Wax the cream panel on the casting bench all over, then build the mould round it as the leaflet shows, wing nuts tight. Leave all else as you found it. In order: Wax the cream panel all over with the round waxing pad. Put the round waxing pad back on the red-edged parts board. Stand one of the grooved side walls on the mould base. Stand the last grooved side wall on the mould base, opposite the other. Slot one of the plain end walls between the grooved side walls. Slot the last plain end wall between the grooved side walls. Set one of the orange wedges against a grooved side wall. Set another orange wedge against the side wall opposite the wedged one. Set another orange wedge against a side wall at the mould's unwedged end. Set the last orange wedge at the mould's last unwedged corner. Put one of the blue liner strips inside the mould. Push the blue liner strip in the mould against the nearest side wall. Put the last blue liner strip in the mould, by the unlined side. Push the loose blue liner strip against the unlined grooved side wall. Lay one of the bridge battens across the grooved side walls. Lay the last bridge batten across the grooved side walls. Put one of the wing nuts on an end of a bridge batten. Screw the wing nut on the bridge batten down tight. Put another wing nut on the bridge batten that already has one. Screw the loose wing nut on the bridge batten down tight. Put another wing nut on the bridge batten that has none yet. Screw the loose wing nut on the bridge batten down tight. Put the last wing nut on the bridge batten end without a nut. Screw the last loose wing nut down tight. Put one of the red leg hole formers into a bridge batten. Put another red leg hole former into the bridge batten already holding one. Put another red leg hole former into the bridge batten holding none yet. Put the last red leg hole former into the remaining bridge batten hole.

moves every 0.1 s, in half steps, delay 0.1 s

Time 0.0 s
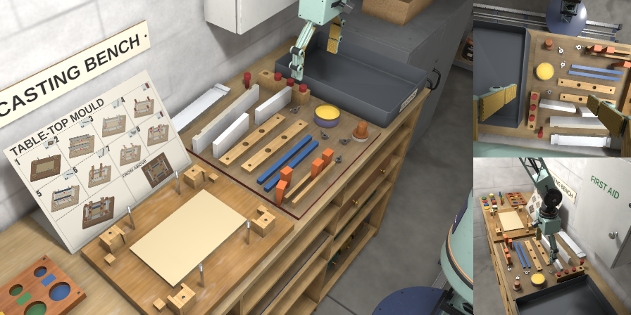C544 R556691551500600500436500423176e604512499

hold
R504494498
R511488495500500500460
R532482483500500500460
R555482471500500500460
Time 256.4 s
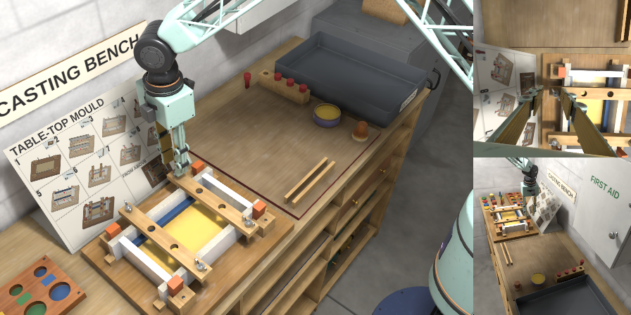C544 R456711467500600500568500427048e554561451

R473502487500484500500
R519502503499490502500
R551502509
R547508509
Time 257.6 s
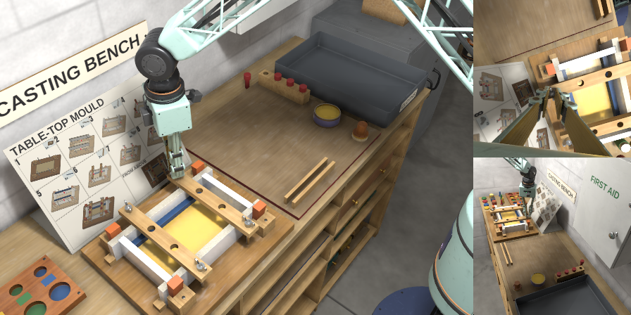C544 R458714465500600501538500408016e553561450

R499500502499532502500
R499500502499562502500
R499500502500566500500
R498500499500552500500
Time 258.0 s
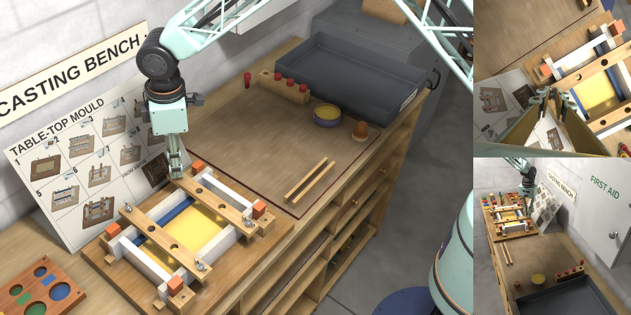C544 R458714465500600500512500401016e553561450

R498500499500532500500
R500500500
hold
hold
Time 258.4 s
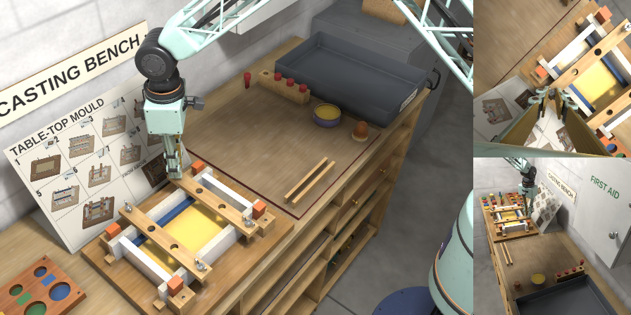C544 R458714465500600500498500400018e553561450

R500500500500512500520
hold
hold
hold
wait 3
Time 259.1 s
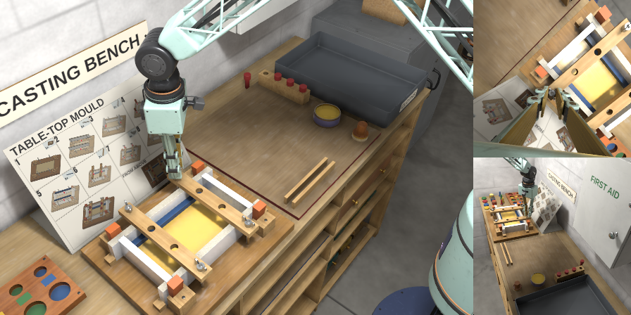C544 R458714465500600500496500400027e553561450

hold
R500494500
R500482500
R504470505
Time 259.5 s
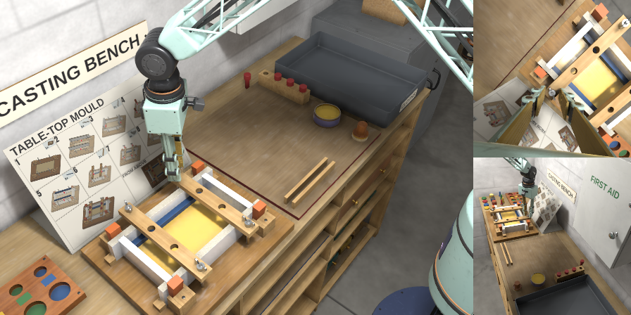C544 R458714465500600500493500400038e553561450

R510466511
R525468528
R542476549499500502500
R558482568
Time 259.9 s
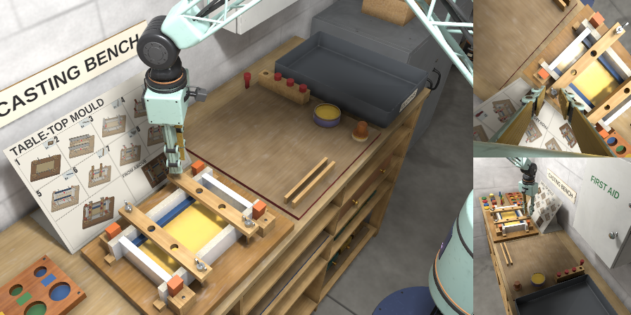C544 R460707468500600500493500400038e557557451

R570486580501500503500
R574492585501500503500
R578492586501500503500
R575496586502500501500
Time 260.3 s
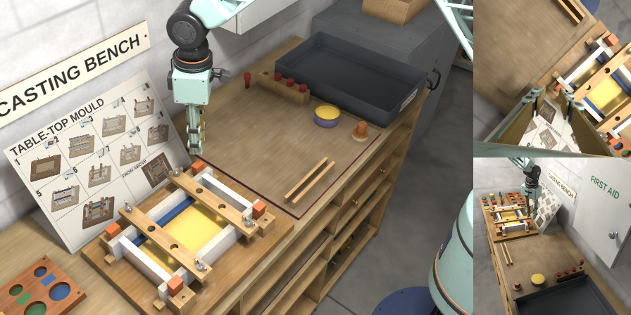C544 R473704483497600500493500400038e568550459

R574498585502500501500
R574498585502500501500
R575500586502500501500
R574500588
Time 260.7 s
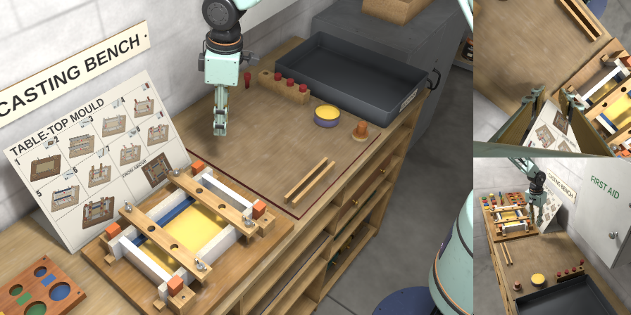C544 R489704501494600499493499400038e578544467

R575502586503500499500
R575504586502500501500
R575504586503500502500
R574504588503500502500
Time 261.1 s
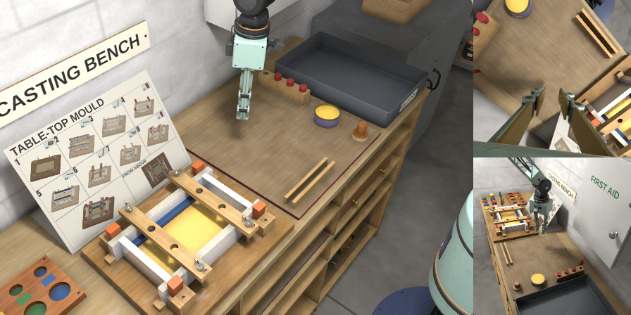C544 R504704518492600499494499400038e588541476

R575506586
R575508586502502501500
R575508586
R575508586503500502500
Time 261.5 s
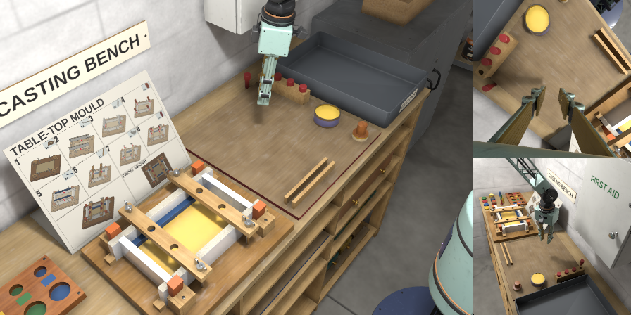C544 R520705536489599500493499400038e597539485

R574510585
R574512585503500502500
R574514585
R574518585
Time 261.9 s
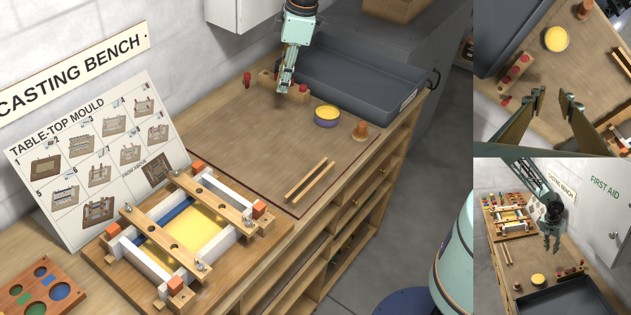C544 R535707554486599500494499400038e605539495

R572522584503502499500
R566526575
R554528561504500500500
R533532540
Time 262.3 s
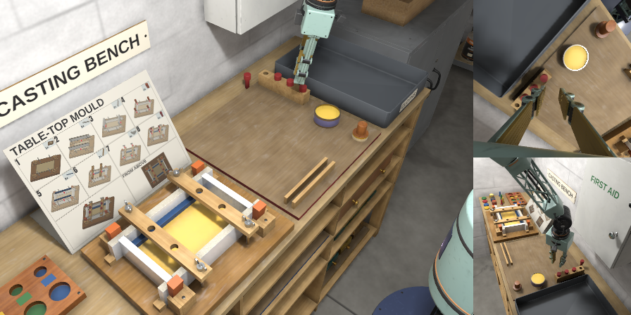C544 R550711571485599500493499400038e611542506

R516534520
R502528504
R498518499
R498510499
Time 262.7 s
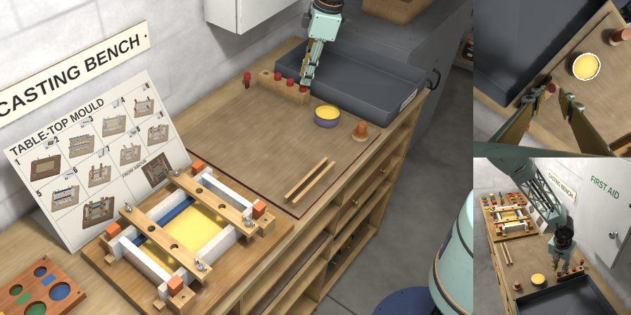C544 R554718576484599501494500400038e612545512

hold
hold
hold
hold
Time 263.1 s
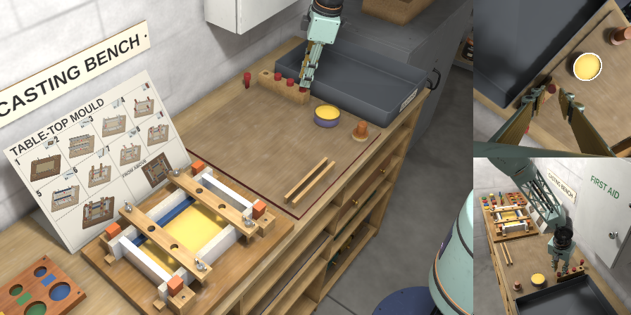C544 R554719576485599502494501400038e611545512

R500508500
R502516501
R501528503
R499532502
R500528500
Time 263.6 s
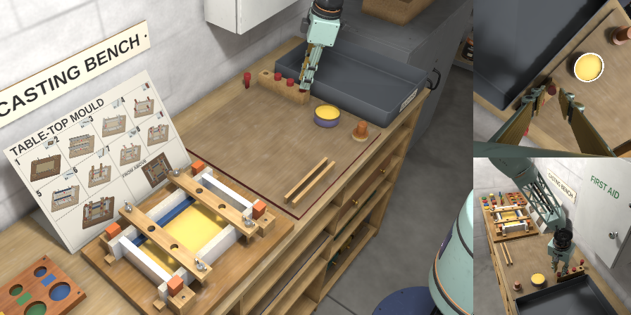C544 R554722576485599502493501400038e610547514

R501518498
hold
hold
hold
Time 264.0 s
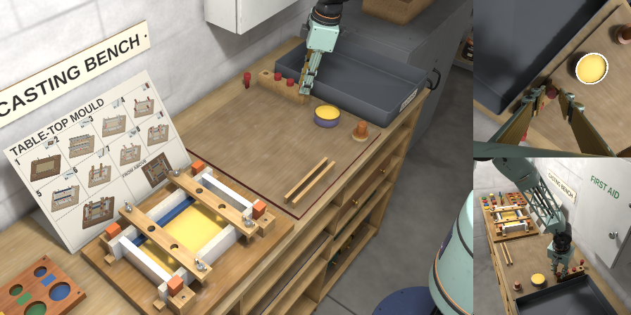C544 R554726576485599502494501400038e609549516

R499500502500500500480
hold
hold
hold
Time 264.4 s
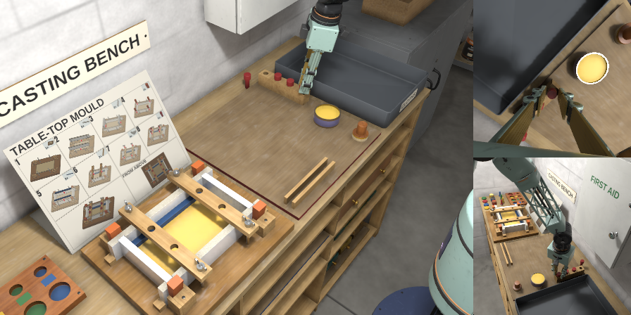C544 R554726576485599502494501400028e608549516

hold
hold
R501494498
R501482498
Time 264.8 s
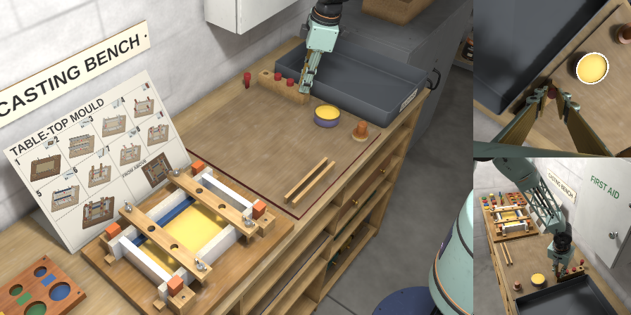C544 R554726576485599502494501400024e608549516

R500464500
R499444502
R495434492498500499500
R488432478
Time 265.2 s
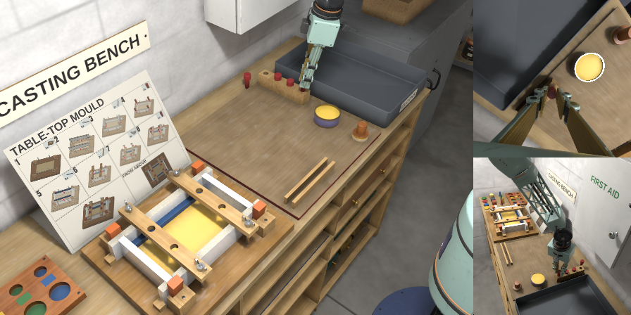C544 R554720576485599502493501400024e611546512

R476440456
R463448431
R454456413
R449466405
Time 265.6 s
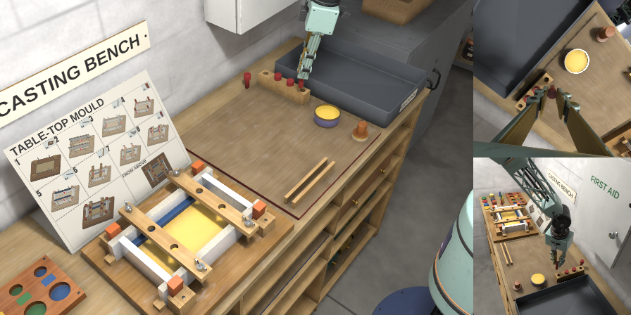C544 R550707568485599502493501400024e613539501

R447470404
R447476404
R447480402
R445482401
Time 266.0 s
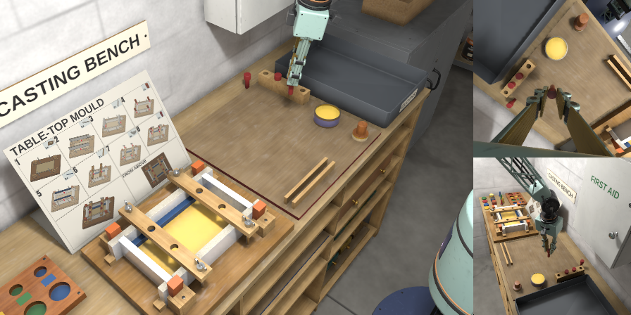C544 R539700549486599503493502400024e611533487

R445484401
R447486402
R445488401
R445488401
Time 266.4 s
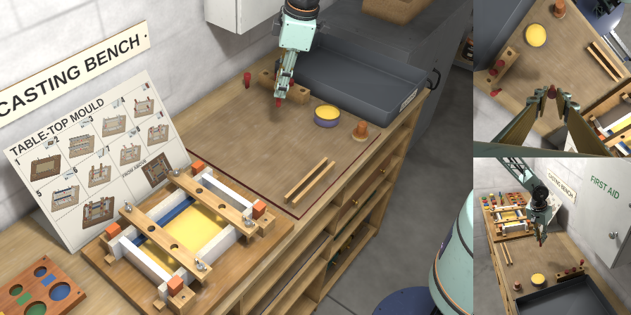C544 R528697528486599503493502400024e608530476

R445490401
R445492401
R445492401
R443492399
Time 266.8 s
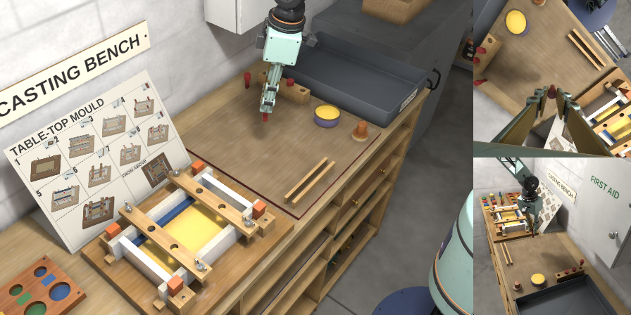C544 R517694508486599503493502400024e604529465

R445494401
R445494401
R446496399
R446496399
